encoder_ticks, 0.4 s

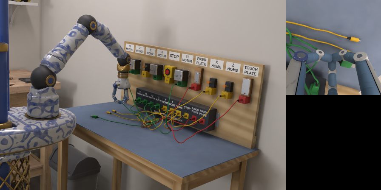R joints -7 39 0 91 0 50 -77, 566 66 67, 0 0 -100, 9 100 0, 0, tips 0 -11 130, 6 0 133, -8 1 134. Torso joints 577. Base. Camera -685 -1463 582, 66 72 -23, 74 -66 7
1965,2489,2052,3083,2044,2622,1172,0,0,-11,130,6,0,133,-8,1,134,577,0,0,2048

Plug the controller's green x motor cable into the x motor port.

1965,2481,2052,3078,2043,2635,1172,0,0,-7,128,-6,-3,125,5,-3,124,577,0,0,2048
